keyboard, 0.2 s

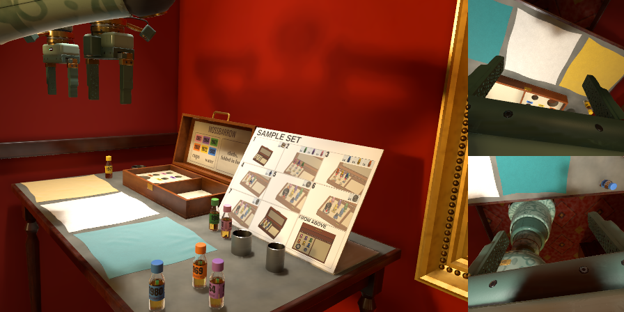R -253 41 781, 0 100 0, 75 0 -66, 110. L -456 48 1023, 0 100 0, -75 0 66, 110. Base. Camera 1200, 1 19 98, 100 -5 0

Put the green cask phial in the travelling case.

B 11 -3 -6.3
